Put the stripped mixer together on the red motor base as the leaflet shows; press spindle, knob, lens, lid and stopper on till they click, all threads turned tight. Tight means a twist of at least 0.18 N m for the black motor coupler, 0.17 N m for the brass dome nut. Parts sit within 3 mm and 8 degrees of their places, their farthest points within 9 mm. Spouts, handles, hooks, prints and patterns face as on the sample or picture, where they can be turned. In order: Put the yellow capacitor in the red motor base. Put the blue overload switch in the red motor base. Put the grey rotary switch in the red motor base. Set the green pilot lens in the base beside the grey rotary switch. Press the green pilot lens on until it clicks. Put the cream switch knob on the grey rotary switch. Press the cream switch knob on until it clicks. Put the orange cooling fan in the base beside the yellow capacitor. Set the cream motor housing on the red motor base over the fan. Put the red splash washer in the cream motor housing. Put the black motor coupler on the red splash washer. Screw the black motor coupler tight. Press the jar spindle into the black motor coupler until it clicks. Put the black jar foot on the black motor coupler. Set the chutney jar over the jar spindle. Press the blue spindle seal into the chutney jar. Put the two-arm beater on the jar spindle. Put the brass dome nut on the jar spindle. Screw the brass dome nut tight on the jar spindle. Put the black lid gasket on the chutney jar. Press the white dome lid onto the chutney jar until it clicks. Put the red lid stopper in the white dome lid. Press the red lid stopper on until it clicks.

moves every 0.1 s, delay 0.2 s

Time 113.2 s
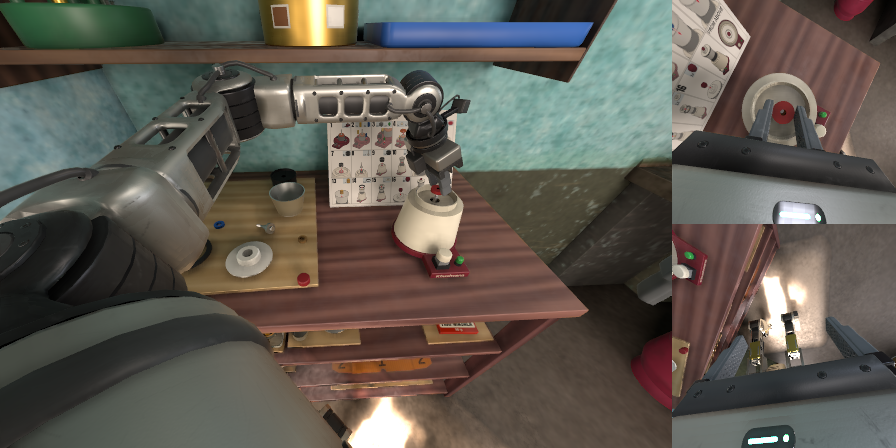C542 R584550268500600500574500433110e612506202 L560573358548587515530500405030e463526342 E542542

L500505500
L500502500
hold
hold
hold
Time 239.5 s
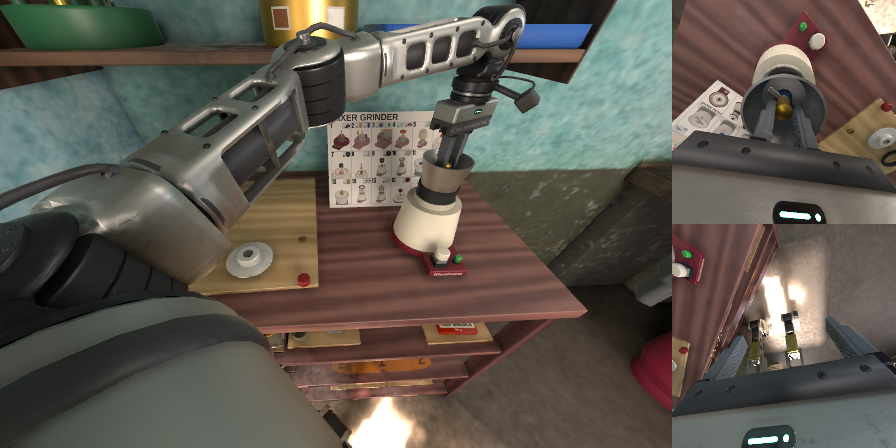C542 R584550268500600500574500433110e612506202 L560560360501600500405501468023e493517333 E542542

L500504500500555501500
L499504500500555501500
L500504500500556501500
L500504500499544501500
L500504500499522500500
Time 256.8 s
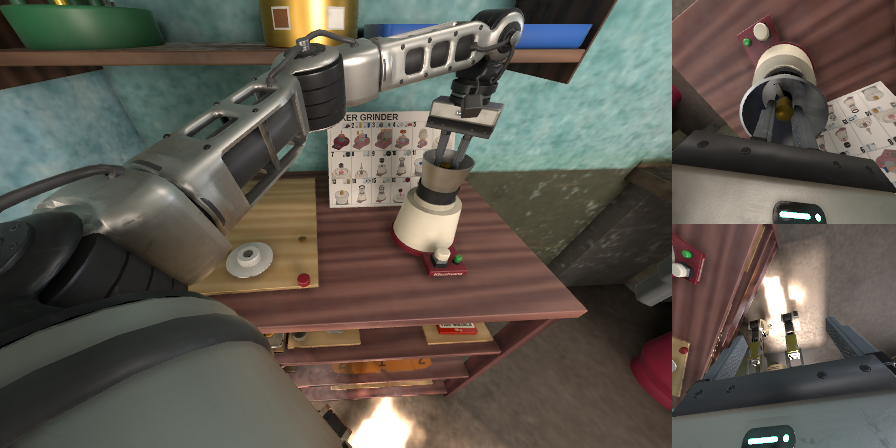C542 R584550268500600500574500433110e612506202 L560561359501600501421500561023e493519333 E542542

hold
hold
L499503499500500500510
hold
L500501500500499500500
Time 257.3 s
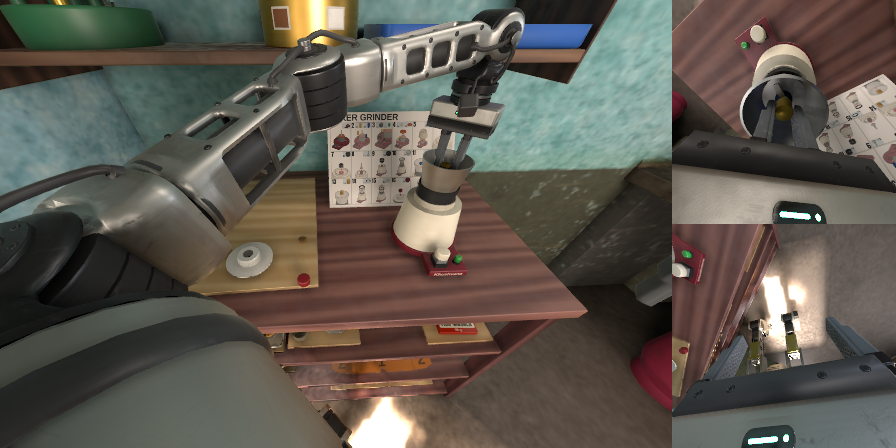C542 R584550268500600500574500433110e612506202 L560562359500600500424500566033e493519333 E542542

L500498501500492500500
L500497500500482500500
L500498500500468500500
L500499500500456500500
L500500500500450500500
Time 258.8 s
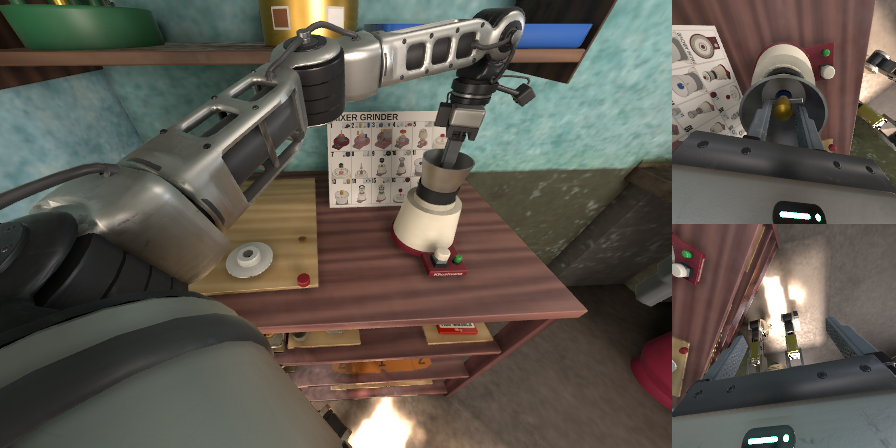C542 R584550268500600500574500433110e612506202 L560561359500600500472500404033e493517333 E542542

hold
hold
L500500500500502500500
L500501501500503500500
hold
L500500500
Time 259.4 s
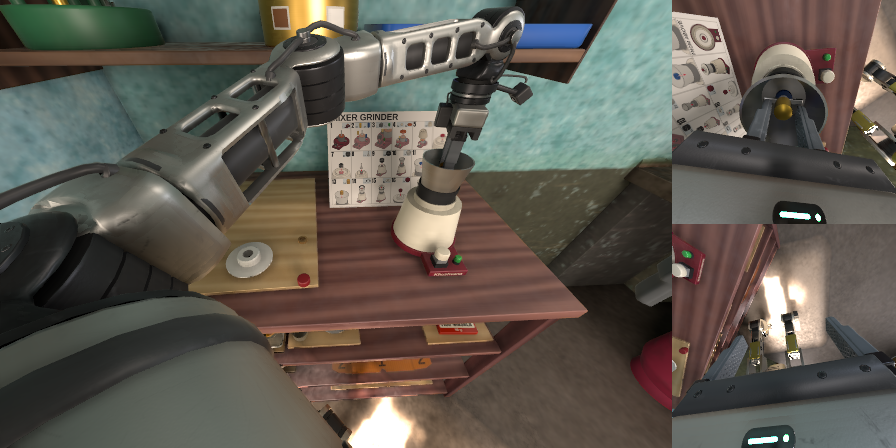C542 R584550268500600500574500433110e612506202 L560561360500600500472500404033e493517333 E542542

hold
hold
L500500500500500500467
hold
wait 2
L500500500500501500500
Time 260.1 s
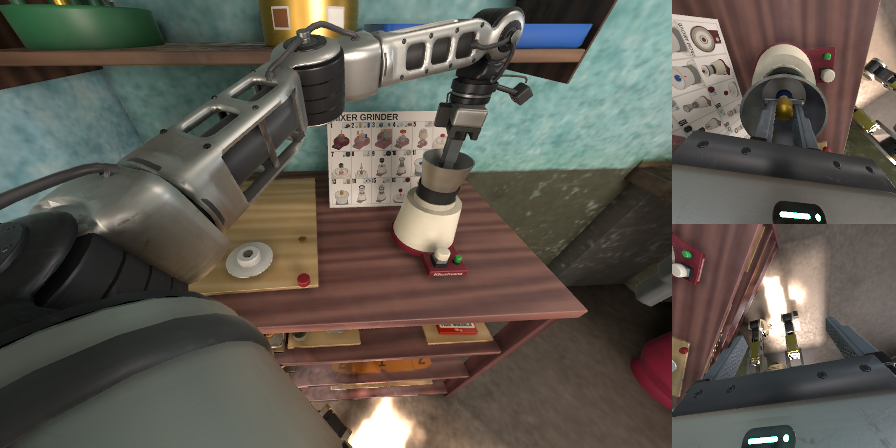C542 R584550268500600500574500433110e612506202 L560561359500600500472500404023e493517333 E542542

L500500500500508500500
L500499500500518500500
L500499500500531500500
L500499500500541500500
L500499500500545500500
L500499500500546500500
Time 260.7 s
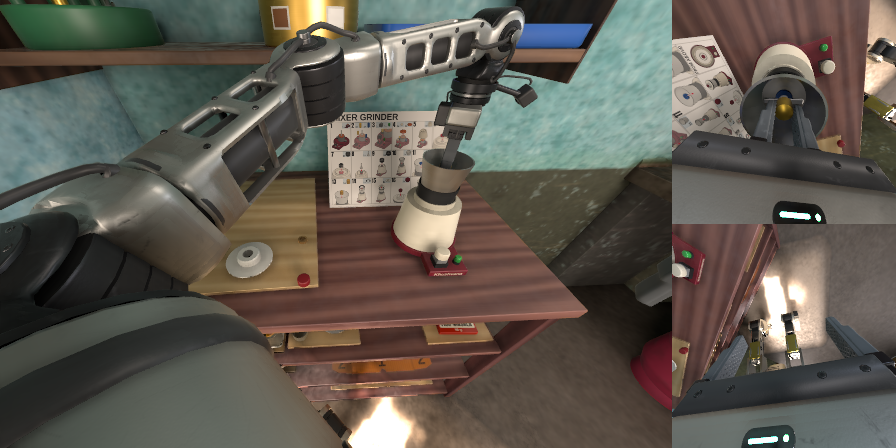C542 R584550268500600500574500433110e612506202 L560561359500600500441500419023e493517333 E542542

L500499500500547500500
L500499500500547500500
L500499499500546500500
L500499499500543500500
L500494499500528500500
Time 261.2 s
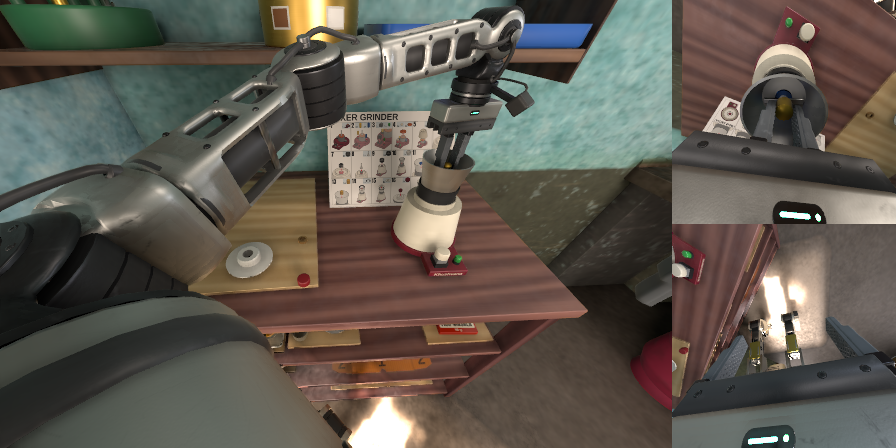C542 R584550268500600500574500433110e612506202 L560561360500600500400500491023e493518333 E542542

L500490499
L501490499
L500495500500500500500
L500501500
L500504500e498499500
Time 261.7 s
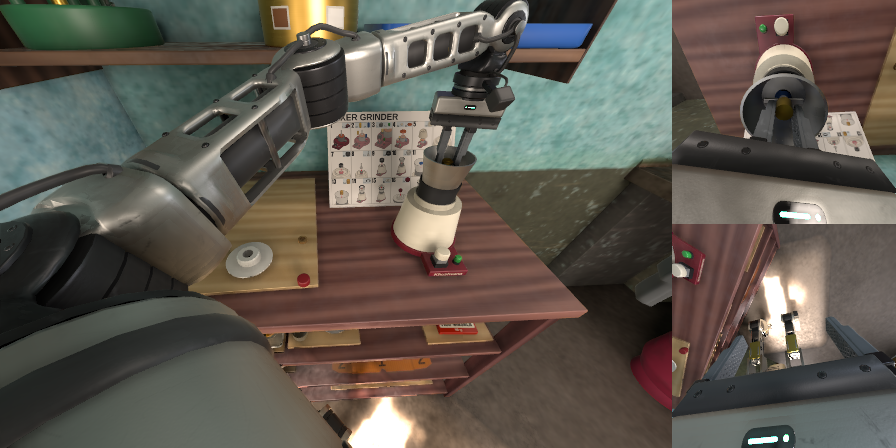C542 R584550268500600500574500433110e612506202 L560558359500600500403500523023e494517332 E542542

L500505500e498499500
L500504500
hold
hold
hold
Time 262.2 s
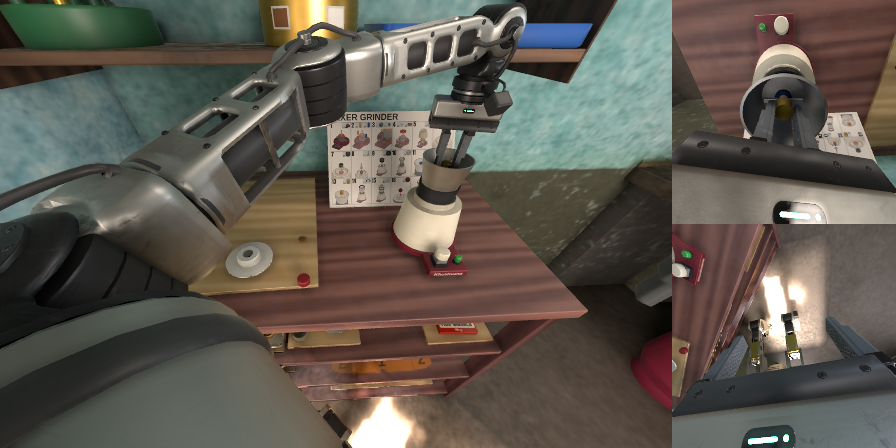C542 R584550268500600500574500433110e612506202 L560561360500600500403500524023e494517333 E542542

L500501499500500500511
hold
hold
hold
L500498501
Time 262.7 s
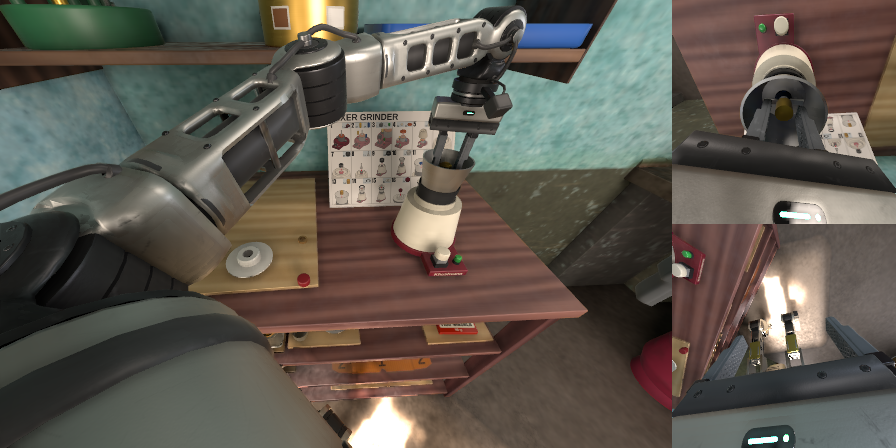C542 R584550268500600500574500433110e612506202 L560561359500600500403500524034e494517333 E542542

L500494500
L500490500
L500489500
L500491500
hold
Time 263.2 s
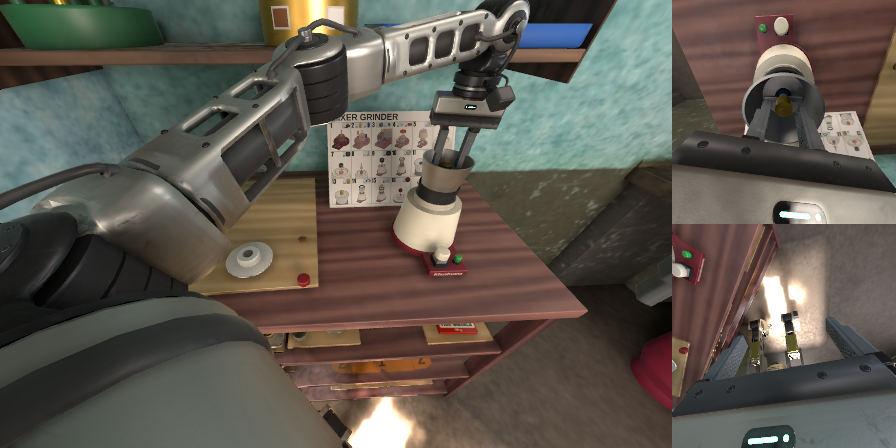C542 R584550268500600500574500433110e612506202 L560557359500600500403500524034e494516332 E542542

hold
L500500500500500500466
hold
hold
hold
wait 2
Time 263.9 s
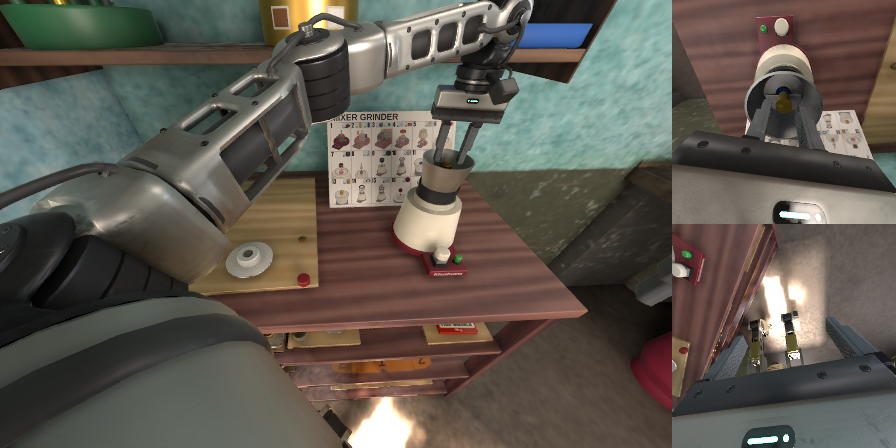C542 R584550268500600500574500433110e612506202 L560556359500600500403500524013e495515332 E542542

L500501500
L500504500
L500508500
hold
hold
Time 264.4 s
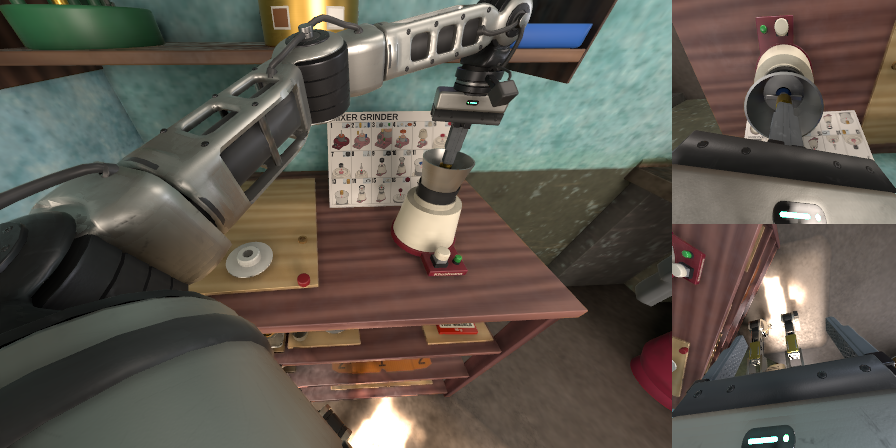C542 R584550268500600500574500433110e612506202 L560557359500600500403500524000e494516332 E542542

L500505501499500500500
hold
hold
L500509500
L500514500
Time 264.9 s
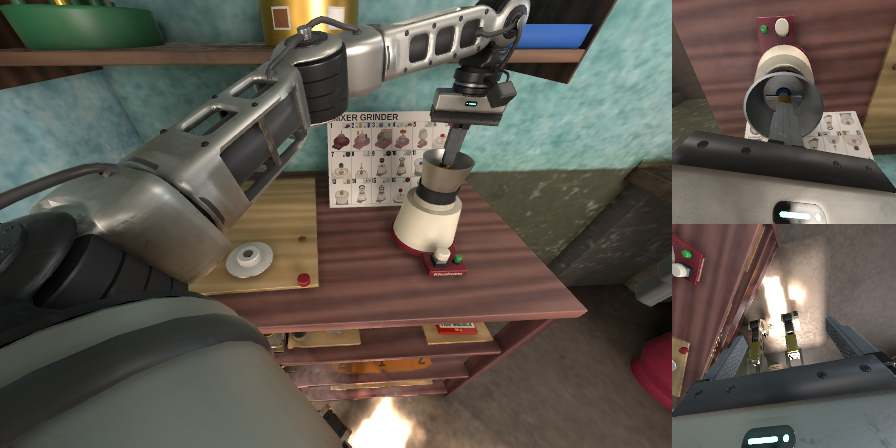C542 R584550268500600500574500433110e612506202 L560557360501600500403501523000e494516332 E542542

L500518501
L500522501
hold
L500522501
hold
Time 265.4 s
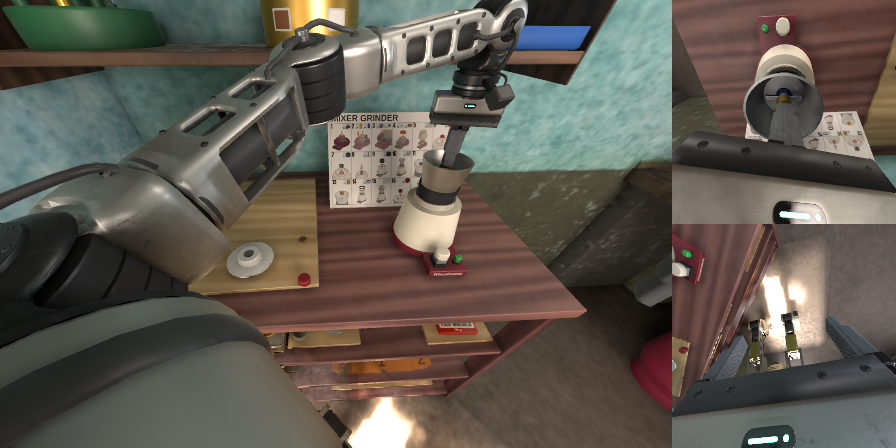C542 R584550268500600500574500433110e613506203 L560558360502600501403502523000e494516333 E542542

hold
L500510501
L500500501
L500498501
L500497500
hold
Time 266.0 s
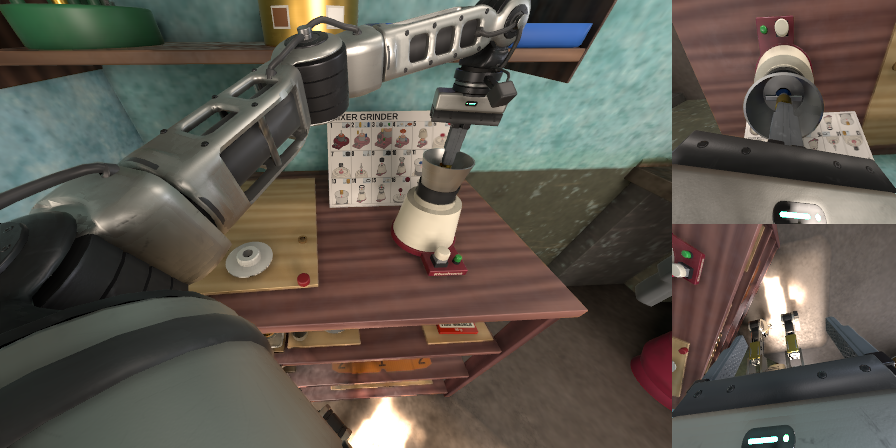C542 R584550268500600500574500433110e612506202 L559557359500600499403500523000e494516332 E542542

hold
L500500500500500500533
hold
hold
hold
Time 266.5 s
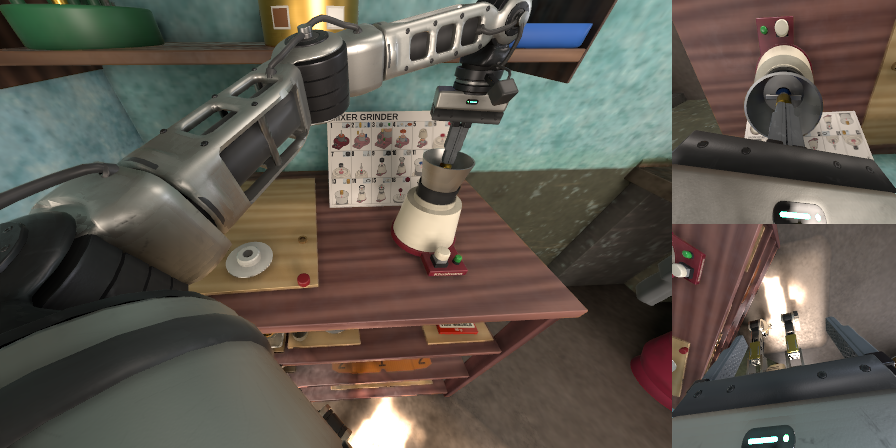C542 R584550268500600500574500433110e612506202 L560556359500600500403500524031e494516332 E542542

L500502501500499500500
L500509501500492500500
L500515500500486500500
L500512500500490500500
hold
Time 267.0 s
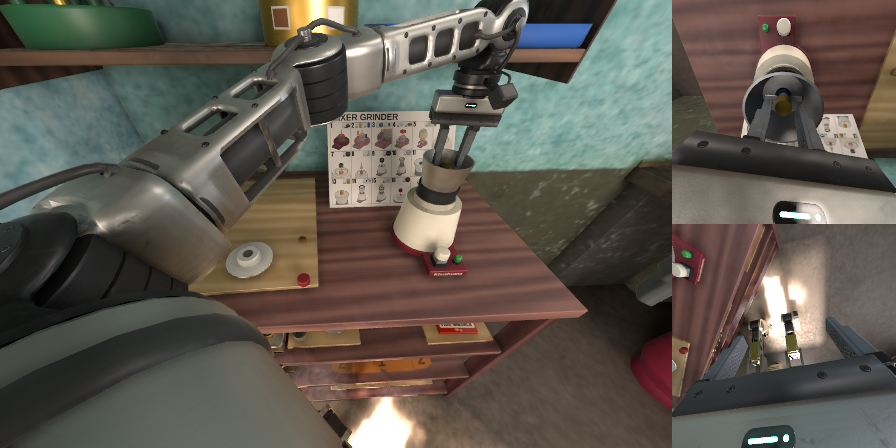C542 R584550268500600500574500433110e612506202 L559560359500600500401500513033e494517333 E542542

hold
hold
L501500500500501500500
L501500500500502500500
L501500500500502500500
L500500500
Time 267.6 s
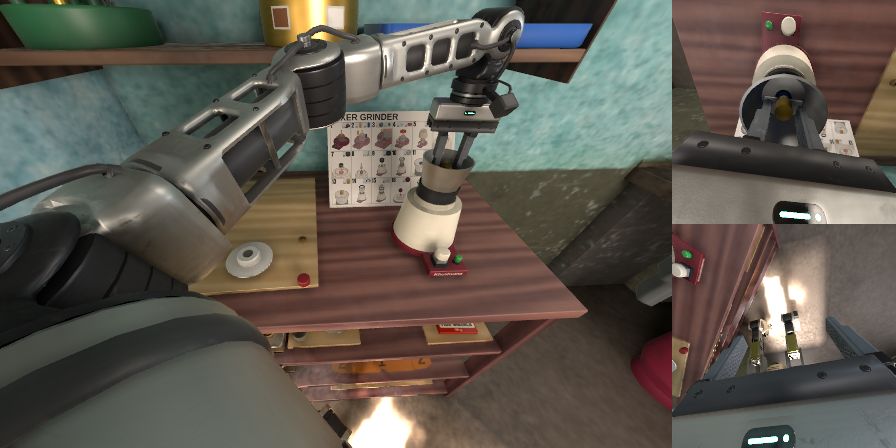C542 R584550268500600500574500433110e612506202 L560561359500600500401500512033e494518333 E542542

hold
hold
L500500500500501500500
L499500500500503500500
hold
hold
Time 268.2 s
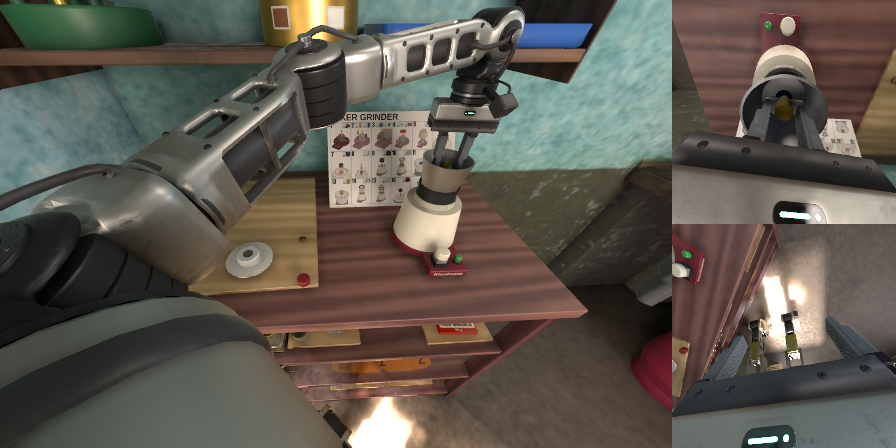C542 R584550268500600500574500433110e612506202 L560561359500600500401500514033e494518333 E542542

hold
L501500500500501500500
L501500500500503500500
hold
hold
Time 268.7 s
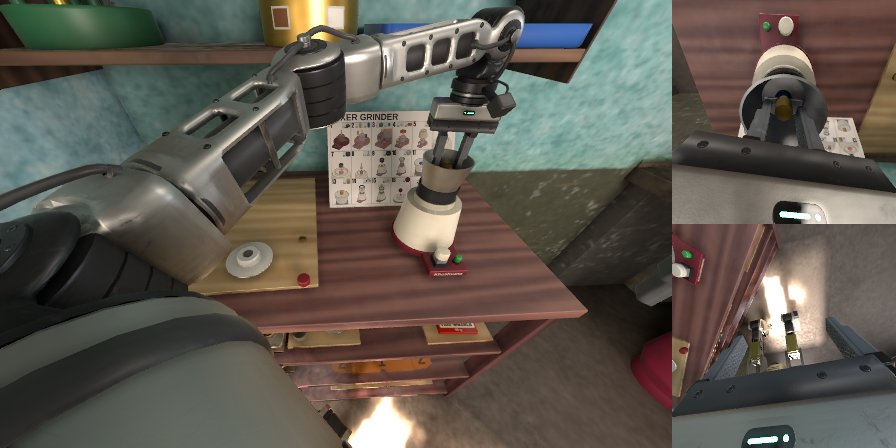C542 R584550268500600500574500433110e612506202 L560561359500600500401500517033e494518333 E542542

L500500500500501500500
L499500500500503500500
hold
hold
hold
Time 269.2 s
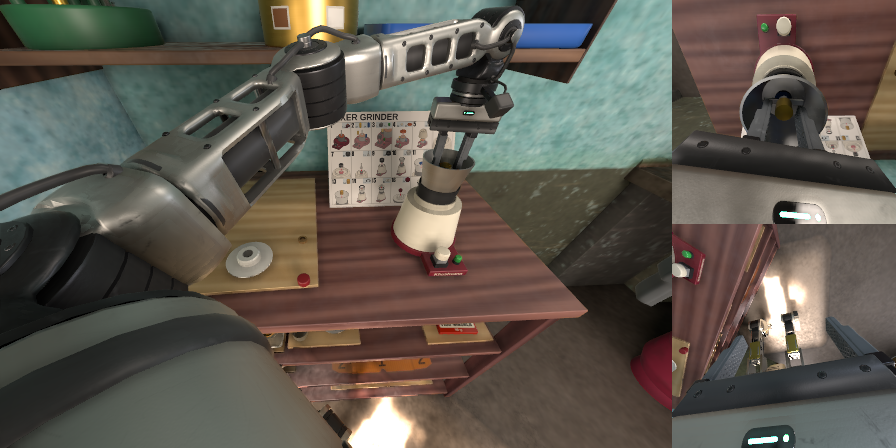C542 R584550268500600500574500433110e612506202 L560561359500600500402500520033e493518333 E542542

L500500500500500500487
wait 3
L500501500
L500503500500500500495
L500504500
hold
hold
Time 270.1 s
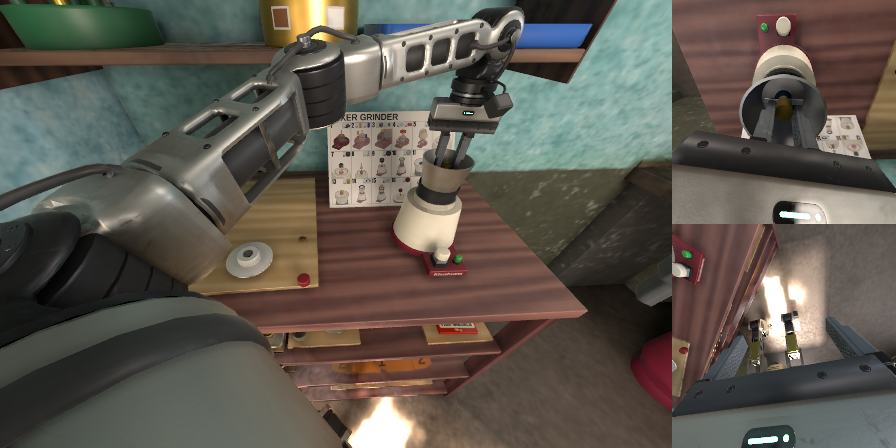C542 R584550268500600500574500433110e612506202 L560561360500600500402500520023e494518333 E542542

L500504500500500500490
L500503500
L500503500500504500500
L500503500500508500500
L500503500500507500500
hold
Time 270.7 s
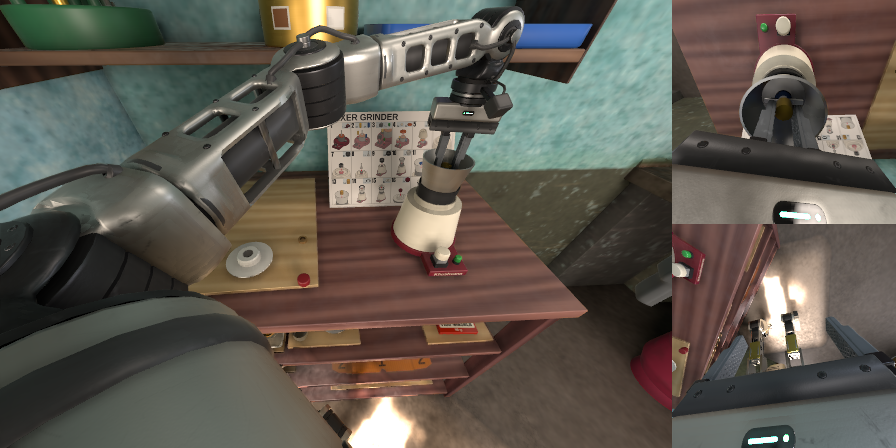C542 R584550268500600500574500433110e612506202 L560561359500600500403500524023e493518333 E542542

hold
L500504500500508500506
L500505500500517500500
L500505500500523500500
L500505500500524501500
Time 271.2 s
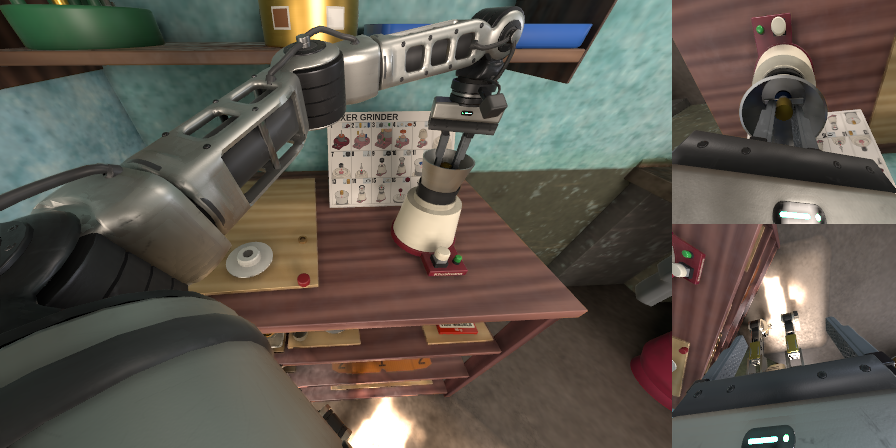C542 R584550268500600500574500433110e612506202 L560561360501600500406500535023e493518333 E542542

L500505500499516501500
hold
hold
L500505500500501500500
hold
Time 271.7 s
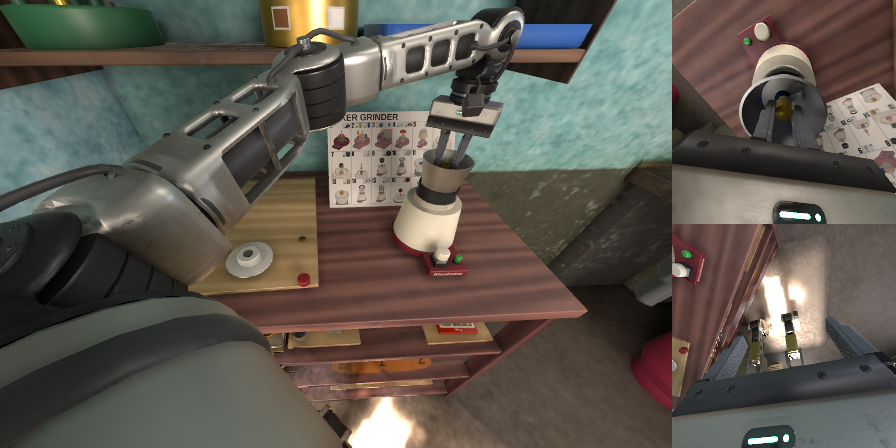C542 R584550268500600500574500433110e612506202 L560561360500600500419500558023e494518333 E542542

hold
L500504500499500500490
hold
L500503500500504501500
L500503499500508501500
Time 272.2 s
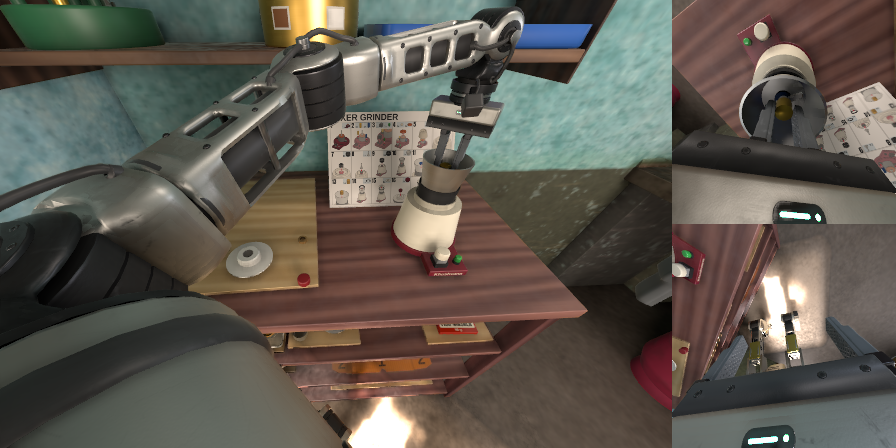C542 R584550268500600500574500433110e612506202 L560561360501600500419500559023e493518333 E542542

L500503500499507500500
hold
hold
L500503499500500500510
hold
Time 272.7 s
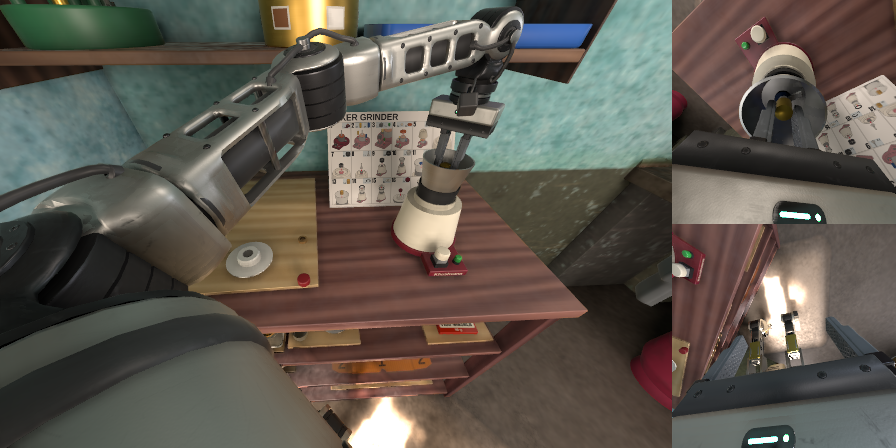C542 R584550268500600500574500433110e612506202 L560561360500600500424500565023e493518333 E542542

hold
hold
L500500500500498500500
L500499501500492500500
L500498501500482500500
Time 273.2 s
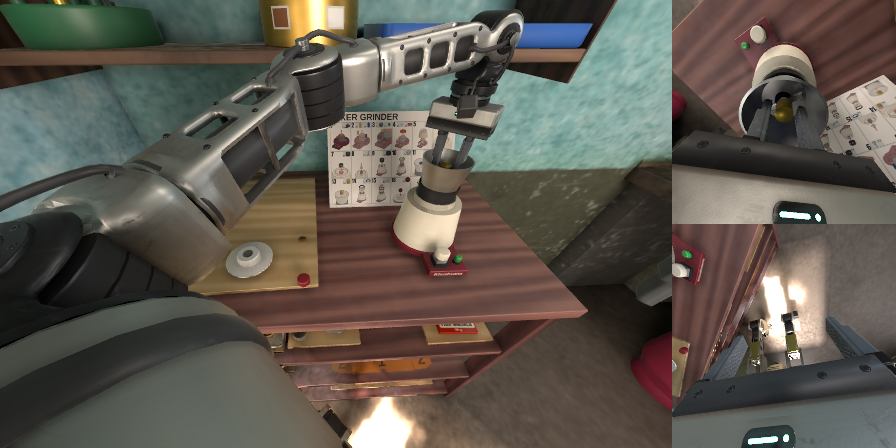C542 R584550268500600500574500433110e612506202 L559562359500600500424500565033e493519333 E542542

L500498500500466500500
L500499499500453500500
L500500499499447500500
L500500500499445500500
L500500501500445500500
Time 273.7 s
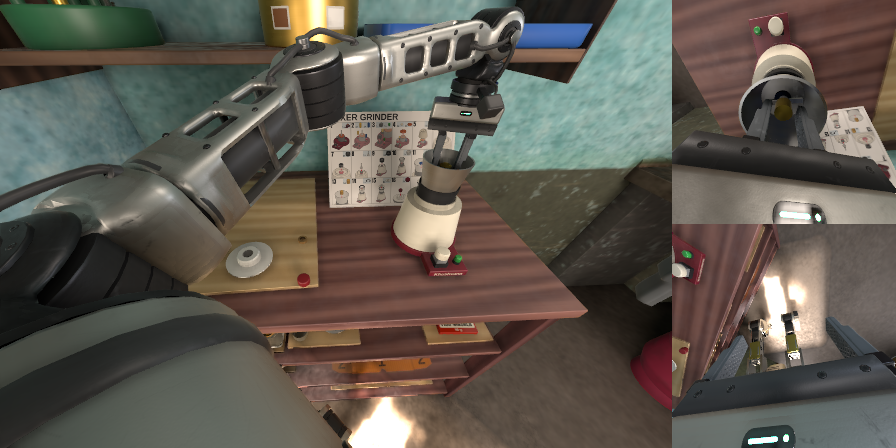C542 R584550268500600500574500433110e612506202 L559561359500600500401500514033e493518333 E542542

L500500500500445500500e500496500
L500500500500445500500
L500500500500445500500
L500500500500445500500
L500500500500445500500
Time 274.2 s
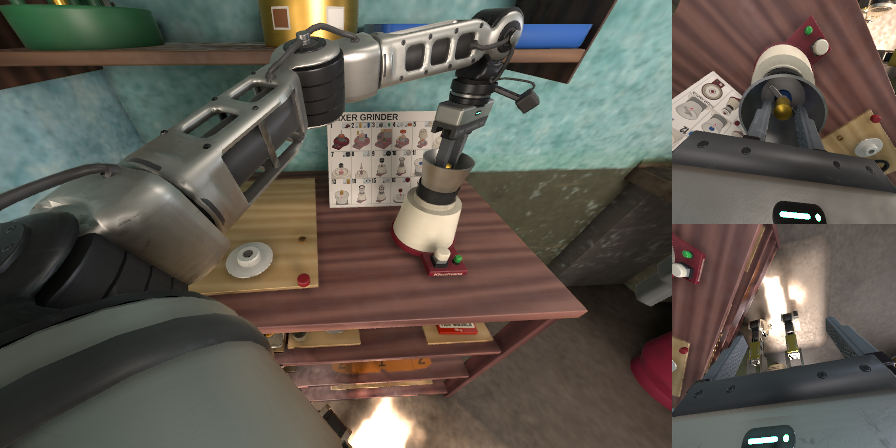C542 R584550268500600500574500433110e612506202 L559561359500600500435500424033e493517333 E542542

L500500500500445500500
L500500500500448500500
L500500500500467500500
L500500500500488500500
L500500500500498500500
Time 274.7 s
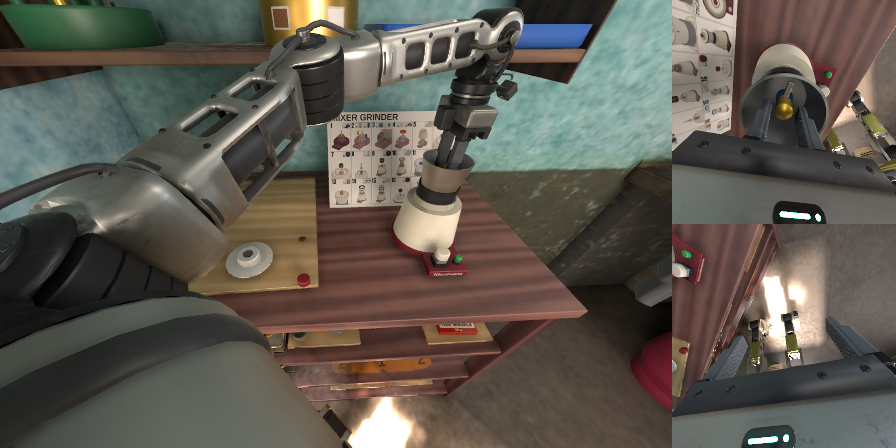C542 R584551268500600500574500433110e612506202 L559561359500600500525500403033e493516333 E542542

hold
hold
L500500500500500500487
hold
hold
hold
